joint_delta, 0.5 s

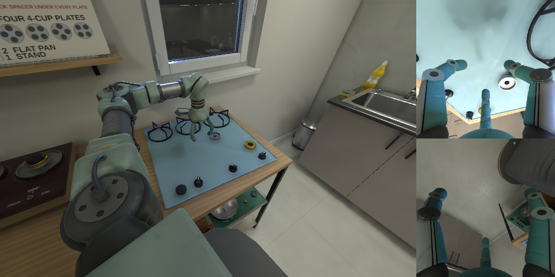R joints 122 65 -88 121 -115 139 98, 346 -319 303, 0 0 -100, 0 100 0, 142, tips 0 -82 147, 71 41 147, -71 41 147. L joints 93 80 -94 92 -124 108 60, 415 544 101, 0 0 -100, 12 99 0, 76, tips 0 46 146, 40 -23 147, -40 -23 147. Torso joints 375. Base. Head 50 40. Camera 78 67 560, 48 59 -65, 77 -64 0

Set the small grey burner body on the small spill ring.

R501501501503501501501500i500500500 L448324506214536438420499t500500500i500500500m500500500 B500500500
